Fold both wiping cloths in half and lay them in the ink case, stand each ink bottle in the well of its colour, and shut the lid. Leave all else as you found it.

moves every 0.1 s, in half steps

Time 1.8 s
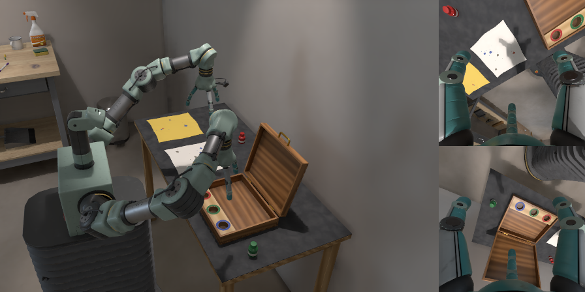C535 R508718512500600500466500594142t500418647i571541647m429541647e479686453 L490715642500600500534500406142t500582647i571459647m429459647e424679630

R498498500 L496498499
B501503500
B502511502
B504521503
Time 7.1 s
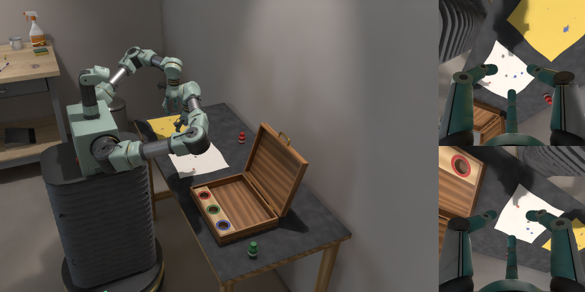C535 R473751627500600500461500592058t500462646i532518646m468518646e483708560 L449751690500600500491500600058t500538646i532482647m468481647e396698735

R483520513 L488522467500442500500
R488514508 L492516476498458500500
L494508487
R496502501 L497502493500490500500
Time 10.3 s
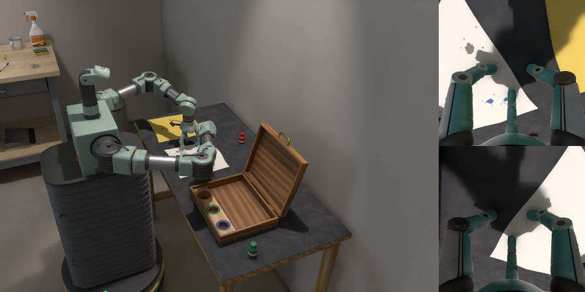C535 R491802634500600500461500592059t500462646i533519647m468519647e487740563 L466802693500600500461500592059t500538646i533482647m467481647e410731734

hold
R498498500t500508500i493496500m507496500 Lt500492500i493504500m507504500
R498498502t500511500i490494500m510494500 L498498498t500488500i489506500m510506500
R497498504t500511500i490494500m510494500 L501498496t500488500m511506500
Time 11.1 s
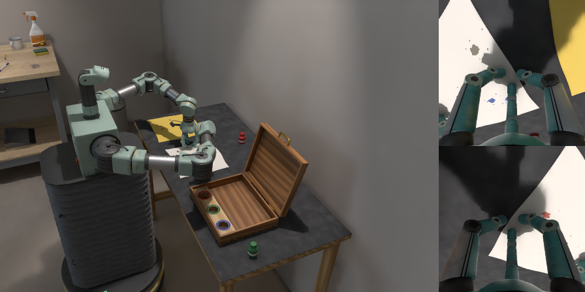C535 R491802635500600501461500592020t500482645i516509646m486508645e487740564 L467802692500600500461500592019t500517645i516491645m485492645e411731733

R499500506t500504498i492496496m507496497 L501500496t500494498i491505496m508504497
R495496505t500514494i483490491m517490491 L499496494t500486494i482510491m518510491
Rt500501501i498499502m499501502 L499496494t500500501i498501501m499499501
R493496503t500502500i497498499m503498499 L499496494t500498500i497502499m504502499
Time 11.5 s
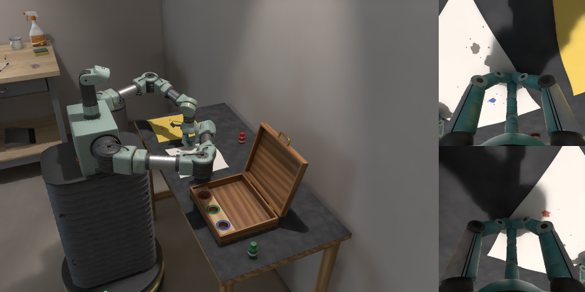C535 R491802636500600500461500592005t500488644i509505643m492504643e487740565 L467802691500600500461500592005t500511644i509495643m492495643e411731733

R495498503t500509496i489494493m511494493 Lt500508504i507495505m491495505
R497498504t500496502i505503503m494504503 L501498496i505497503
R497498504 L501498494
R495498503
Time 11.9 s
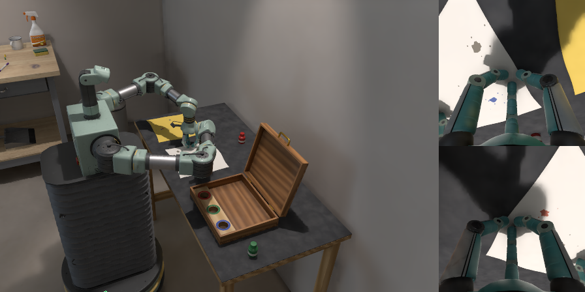C535 R490802637500600501461500592013t500484646i513507646m488507646e487740566 L468802691500600500461500592016t500517647i514492646m486492646e412731732

R495498503 L499498494
hold
R498498502
Ri502502500 Lm499498501
hold
Ri502503501 Li501499501
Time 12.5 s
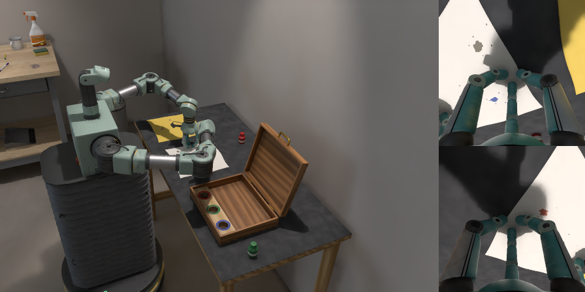C535 R490802637500600500461500592017t500483647i515508646m486508646e487740566 L468802690500600500461500592017t500517647i514492646m486492646e412732732

Rm498501501 Lt500490499i491505499m509504499
Lt500480493i485508492m515508492
Li485508492m516508492
hold
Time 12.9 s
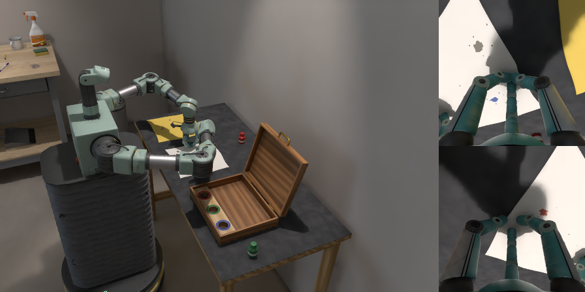C535 R490802637500600501461500592018t500483647i515509646m486508646e487740566 L468802690500600500461500592000t500506644i506496644m494496644e412732732

Rm498502501
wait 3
Rm497501501
hold
Ri501501501
hold
hold
Rt500520494i485491493m515491493
hold
Rt500516494i485491492m515492492
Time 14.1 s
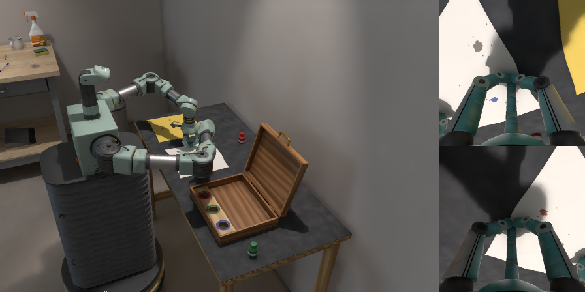C535 R490802637500600501461500592000t500495644i507505644m493504644e487740566 L468802690500600500461500592000t500505644i506495644m494495644e412732732

Rm509495495
hold
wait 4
R499488494 L495488503
R502478490 L495478507
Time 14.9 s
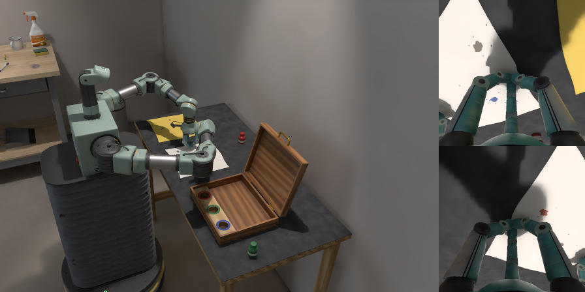C535 R490802637500600500461500592000t500495644i507505644m494505644e487740566 L468802690500600500461500592000t500505644i506495644m494495644e412731732

R504468487 L492468513
R505464485498500500500 L491464515
R504468487 L492468513
R502478490 L495478507
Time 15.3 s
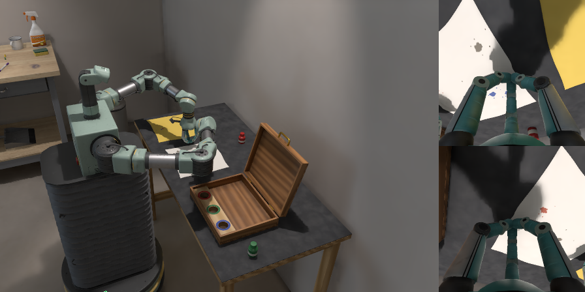C535 R491796634500600500461500592000t500495644i507505644m493505644e487737564 L466796693500600500461500592000t500505644i506495644m494495644e410728734

hold
hold
hold
R498494498 L498494502
R498492498 L497492504
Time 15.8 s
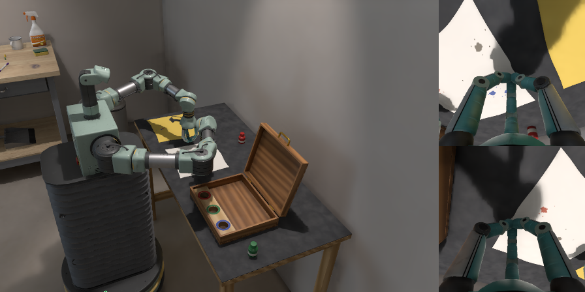C535 R492795634500600500461500592000t500495644i507505644m493505644e487736564 L466796693500600500461500592000t500505644i506495644m494495644e410727734

R498492498
hold
L496496499
hold
hold
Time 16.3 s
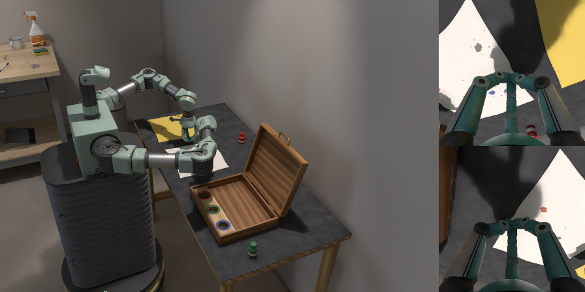C535 R492795634500600500461500592000t500495644i507505644m493505644e487735564 L466795693500600500461500592000t500505644i506495644m494495644e409727734

R501498494502500500500 L497498504
R502498488 L495498507
L495498507
hold
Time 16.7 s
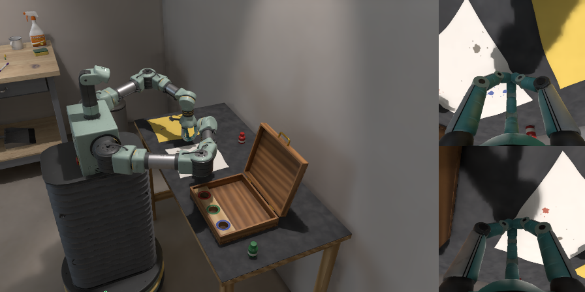C535 R492795632500600500461500592000t500495644i507505644m494505644e487736562 L466795694500600500461500592000t500505644i506495644m494495644e409727735

hold
hold
Rt500490502i507503503m493503503 Lt500509502i507497503m493497503
Rt500481503i514507503m486507503 Lt500519503i515493503m485493503
Rt500474502i521511502m479512502 Lt500523502i521489502m479489502
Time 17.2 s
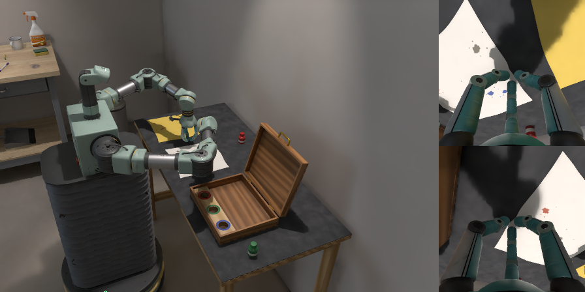C535 R492795632500600500461500592018t500482646i514509646m486508646e487736562 L466795695500600500461500592018t500518647i515492646m485492646e408727735

Rt500475501i522512501m478512501 Lt500525501i522488501m478488501
Li515491500
Rm492505500
Ri503502500
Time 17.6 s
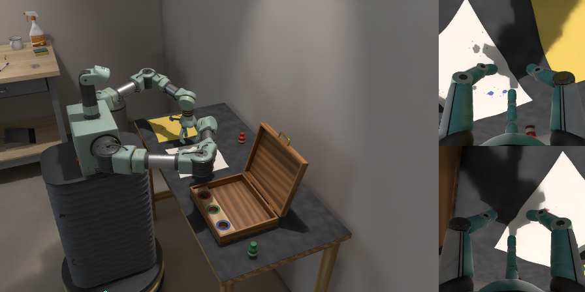C535 R492795632500600500461500592059t500462647i533519647m468519647e487736562 L466795695500600500461500592059t500538647i533481646m467481647e408727735

hold
R498500500 L498500498
R495514505 L501514494
R494530509 L504530491
R494538509498500500500 L502538490
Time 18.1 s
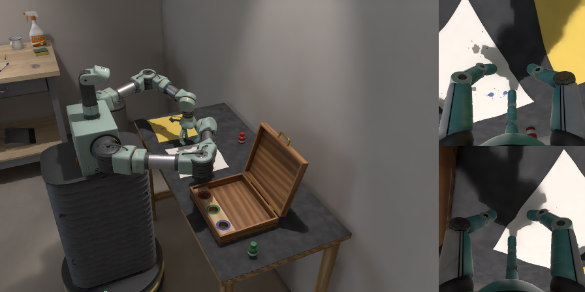C535 R492797633500600500461500592060t500462647i533519647m467519647e487737563 L466797694500600500461500592060t500538647i533481646m467481647e409728734

R497536506 L501536494
R498522502 L498524498
hold
hold
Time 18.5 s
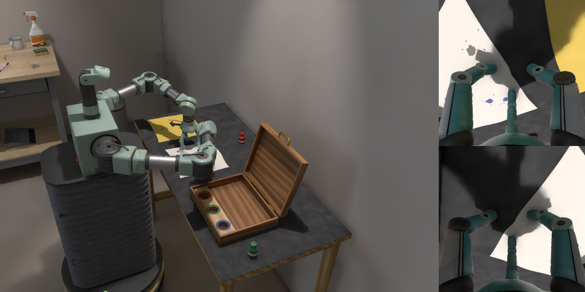C535 R492802634500600500461500592059t500462647i533519647m468519646e487740564 L466802693500600500461500592060t500538647i533481646m467481647e410731734

R498502500
L498502500
R498502500
Rm499500500
hold
Li500500501m501499500
hold
Rt500505500i497499501m503499501 Lt500495500i497501501m504501500
R498502500t500512500i490495501m510495501 L498502498t500487500i489506500m510506500
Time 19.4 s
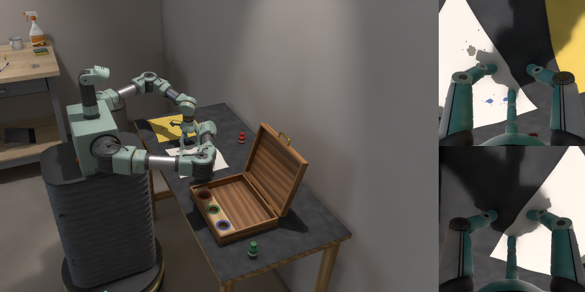C535 R492802634500600500461500592057t500465647i532518647m467518647e487740564 L466802693500600500461500592057t500535647i532482647m468481647e410732734

R498502502t500512500i490495500 L499502496t500487500m510506500
R497502504t500513500i495498500m512494500 L501502496t500487500i495503500m510506500
R499504504t500511500i501501499m513493499 L502504498t500494500i501499499m511506500
R497504504t500506500i503502499m507496499 L502504498t500494500i501498499m506504500
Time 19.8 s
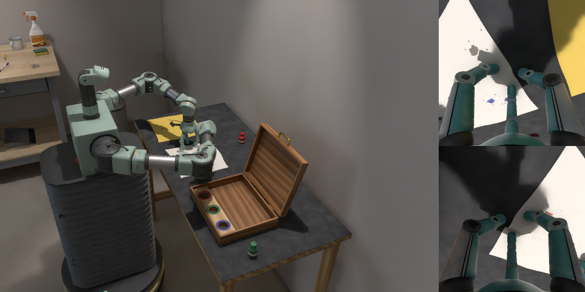C535 R492802635500600500461500592037t500480647i529516647m476514648e487740565 L467802692500600500461500592037t500521647i531484647m480488647e411732734

R494504501t500501499i496499499m504498498 L503502496t500495500m505503500
R492504501t500507496i484491496m514493494 Lt500496498i495501499m504503498
R492502501t500502500i497499500m503499499 L497502493500498500500t500488494i481510494m516510492
R493502503i493496500m500501500 Lt500499500i494503500m503502500
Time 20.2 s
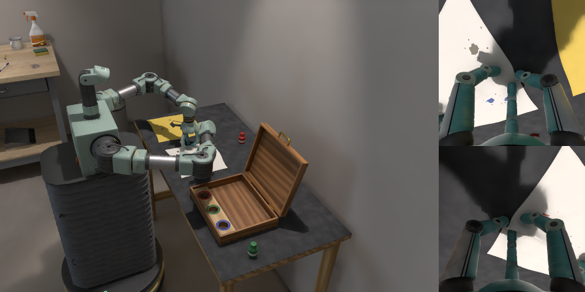C535 R491802635500600500461500592024t500484645i522513645m483510645e487740565 L467803692500600500461500592017t500512644i522488644m489494643e411732733

R497500504t500498501i495497500m499500501 L499500496t500502502i491505501
R497500504t500512494i484491493m516491492 L501498496i496502502m495497503
R497500504t500523486i471484482m530483481 L501498494t500491496i488506495m511506494
R497500504t500525484i470483478m532482476 L503500494t500480489i478511486m524513484
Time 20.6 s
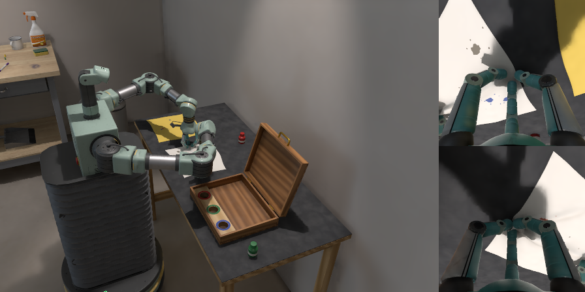C535 R491803636500600500461500592001t500493641i508505640m492505641e487741566 L467803691500600500460500592007t500510644i513493643m493496643e411732733

R497498504t500491505i509505506m492505505 Lt500503501i498500502m496497502
R495496503t500498502i501501502m501500501 L501496496
R495496503t500505498i492496497m509495496 L499496494i506496506m490495505
R495496503t500510495i488493493m513493493 Lt500508503
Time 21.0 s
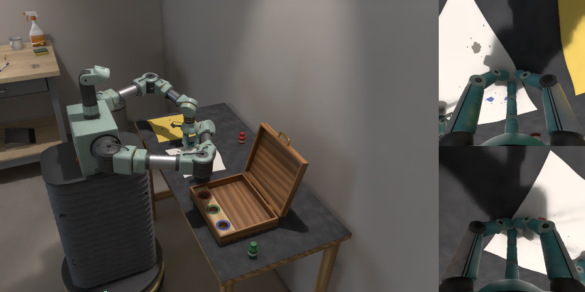C535 R490803637500600500461500592003t500491643i509505642m492505642e487741567 L468802690500600500460500592014t500516646i512493646m488493646e412732732

Rt500506497i493496496m508495496 Lt500503501i503498502m497498502
Rt500503499i497499499m504498499 Li504498502m497498502
Rt500501500i499501501m501499500 Li504497502m497498502
Rt500500501i501502502m499500501 Lt500502501m496498502
Rt500507500i488494496m510494496 Li504497502m496497502
Rt500512496m510494495 Li505497502m495497502
hold
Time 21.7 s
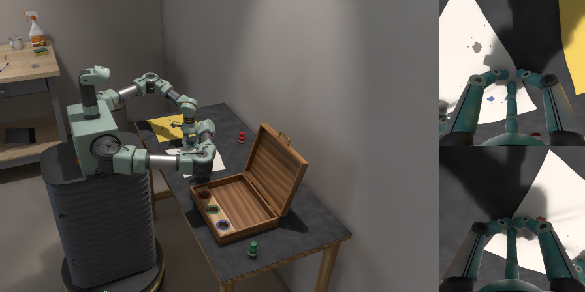C535 R490802637500600500461500592002t500492646i509504644m492505644e487740567 L468802690500600500460500592016t500517647i514492646m487492646e412732732

Rt500516491 Li505497502
Rt500512493
Rt500511494 Li505497502m495497502
Rt500510494 Lt500501500
Li505496502
Lm495497502
Lt500499500
hold
Lm495497502
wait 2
L498494500t500508500i512493502m487492501
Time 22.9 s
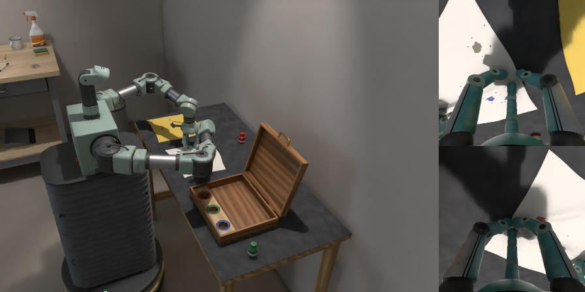C535 R490802637500600500461500592002t500493646i509504645m492505644e487740567 L468802690500600500460500592018t500517647i515491646m485492647e412732732

L498488500t500516500i522487501m477487500
L498484502502502500500t500519500i527484499m473484498
L497482506i515491498m487493499
L494488509504504501500i502499499m499500500
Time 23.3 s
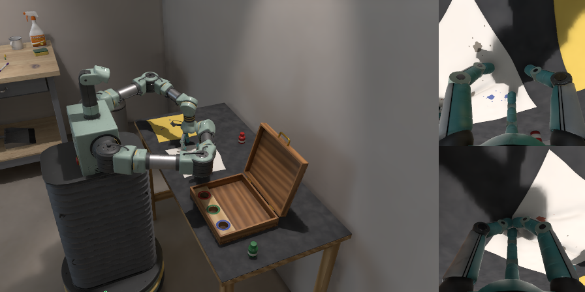C535 R490802637500600500461500592002t500493646i509504645m492505644e487740567 L468800691500600500461500592067t500536647i538477647m462478646e412730732

L494492511i495503500m505503501
L496496511504504503500i495504500m505503500
L496496511i497502500
hold
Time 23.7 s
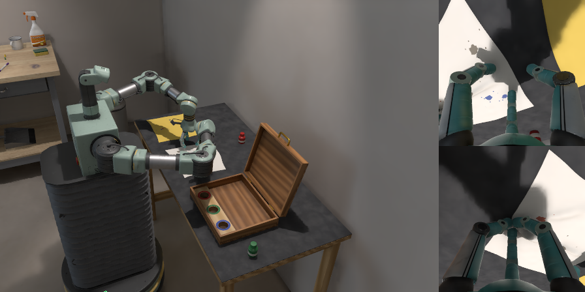C535 R490802637500600500461500592002t500493646i509504645m492505644e487740567 L467800693499600502463498593061t500538647i534481647m467481647e412729733

hold
hold
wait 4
L498504500
L498512500
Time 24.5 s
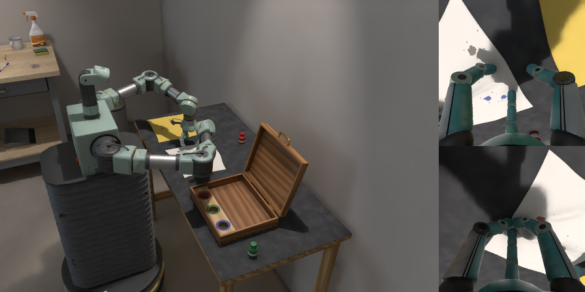C535 R490802637500600500461500592002t500493646i509505645m492505644e487740567 L467800693499600502463497593060t500538647i533481647m467481646e411729733

L498516500
L498514500500500498500
hold
hold
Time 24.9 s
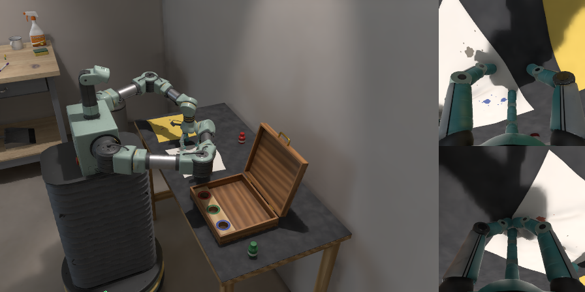C535 R490802637500600500461500592002t500493646i509504645m492505644e487740567 L467802693499600502463498593060t500538647i533481646m467481646e411731733

hold
hold
L500502502502500500500m500499501
Li499500501
L498502500
L498504500
Li498500500
Li498500500
hold
hold
L498502500
Li497500500
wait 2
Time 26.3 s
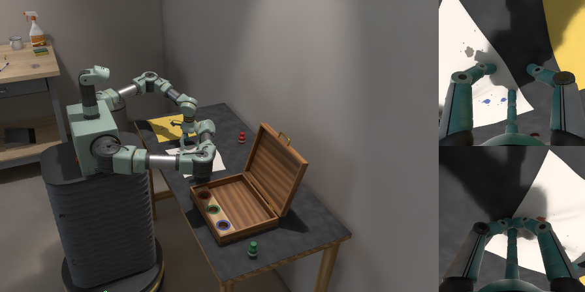C535 R490802637500600500461500592002t500493646i509504645m492505644e487740567 L467802693499600503463497593060t500538647i533481647m467481647e411731733

Lt500491500i492504500m508504500
L500502498t500487500i489506500m511506500
L501502496t500487500i489506500m511506500
Lt500487499i488506499m512507499
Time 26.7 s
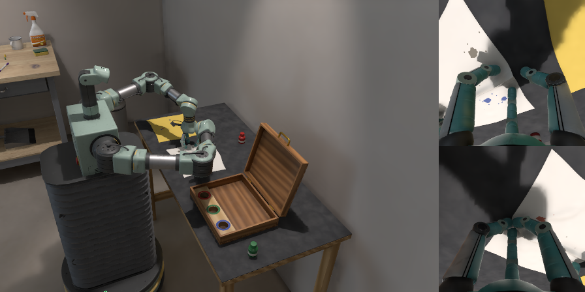C535 R490802637500600500461500592002t500493646i509505645m492505644e487740567 L467802693499600503463497593041t500525647i527486647m474486648e412731732

L499504496t500494499i487506499m512507499
L499504496t500494500i492504499m507503499
L497502495i495503500m501500499
L495504495t500498499i497502498m507503497
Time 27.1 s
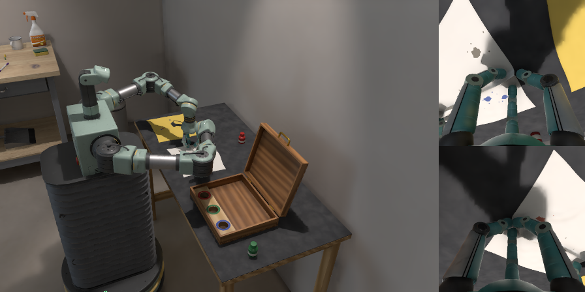C535 R490802637500600500461500592002t500493646i509504645m492505644e487740567 L468802692500600503463497593026t500517647i517490647m477489647e412731732

L495502493t500491496i488507494m517508493
L497502493t500500501i498501500m505501500
L499500494t500502501m502500501
L501498494t500499500i500500501m500500501
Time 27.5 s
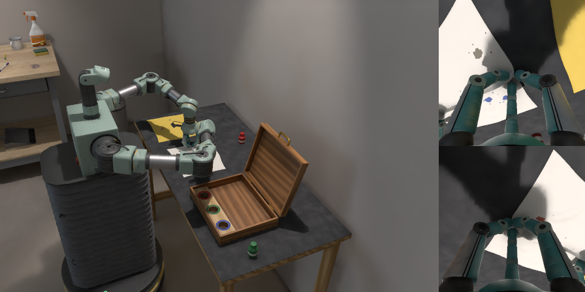C535 R490802637500600500461500592002t500493646i509504645m492505644e487740567 L468802691499600503463497593014t500516646i512493645m487492645e413731732

Lt500491496i492505496m508505496
L501498494i490505495m509505495
Lt500495498i495503497m505503497
L499496494t500499500i498501500m501500500
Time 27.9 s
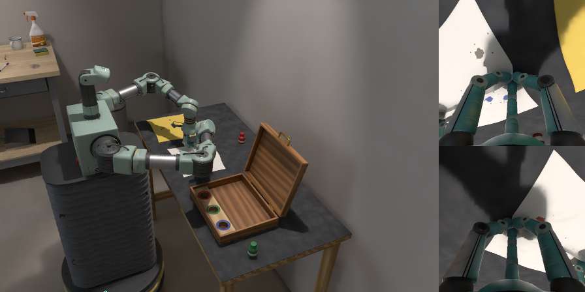C535 R490802637500600500461500592002t500493646i509504645m492505644e487740567 L468803691499600503463497593004t500509644i508495643m490495643e413731731

Lt500501501i500500501m499499501
Lt500502501i501499501m498498501
Li501499501m498498502
Lt500501501i502499501
Lt500501501m498499501
Li502499501
Lt500486494i488507493m514508493
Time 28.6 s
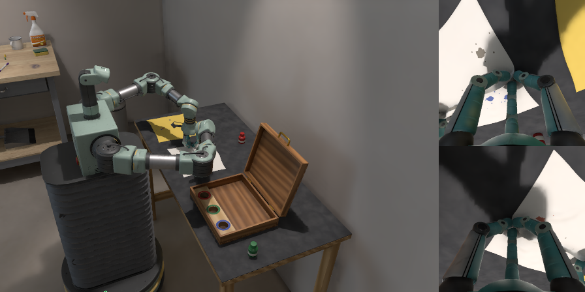C535 R490802637500600500461500592002t500493646i509504645m492505644e487740567 L468802690499600503463497593010t500512646i510494645m488493645e414731731

hold
Lt500488495
hold
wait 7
R499490494 L497490504498500500500
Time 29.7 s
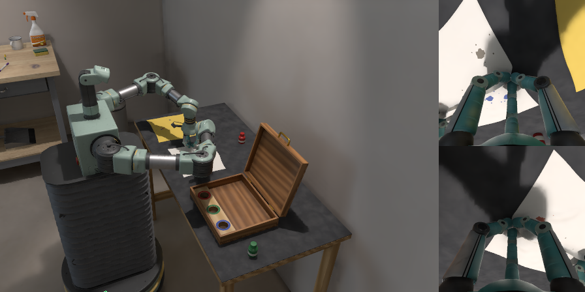C535 R490802637500600500461500592002t500493646i509504645m492505644e487740567 L468802690499600503463497593001t500506645i508494644m491496644e414731731

R502478490 L494478509
R504468487 L493468515496498499500
R505462485 L491464515496498497500
R503466484502500500500 L492468513
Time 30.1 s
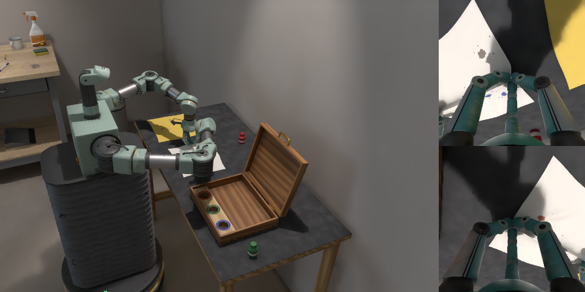C535 R491798635500600500461500592001t500493645i509504645m492506644e487738565 L468798692500600501462499593001t500506645i508494645m492496644e411729733

R502472486t500510495 L492474511498498500500
L494482509
L497490506
R501496496
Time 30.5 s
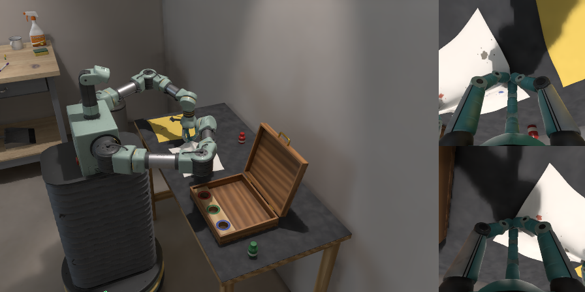C535 R491795634500600501461499592001t500495645i509504645m492508644e487736563 L467795693500600500462500592001t500505644i508492645m492497644e410727734

hold
hold
hold
R497482504498502500500 L501482496
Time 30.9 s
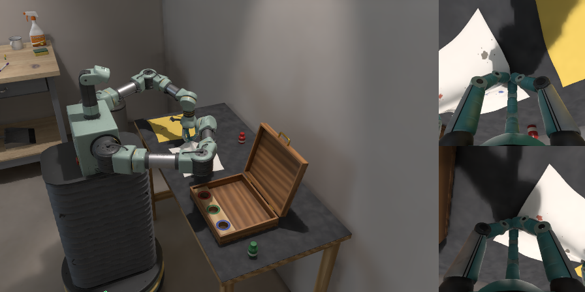C535 R491795634500600501461499592000t500495645i508503645m493508645e487736563 L467795693500600500462500592001t500505644i508492645m492497644e410727734

R495464507498504500500 L502464490
R494438509 L504438489
R495418507 L500420490
R493404505 L497404493
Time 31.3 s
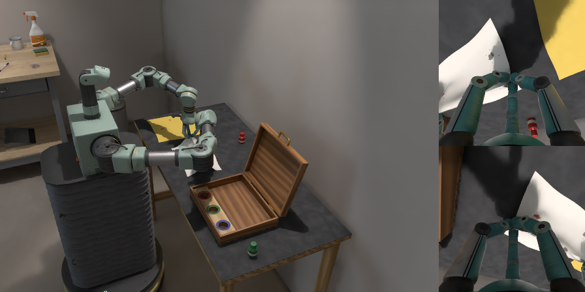C535 R491786635500600500462500593000t500495645i508502645m493508645e487730565 L468786692500600500462500592000t500505644i508493645m492498644e410722733

R488400498 L489400494
R473406489 L474406487
R459414480 L457414480
R442430473500498500500 L438430471500498500500
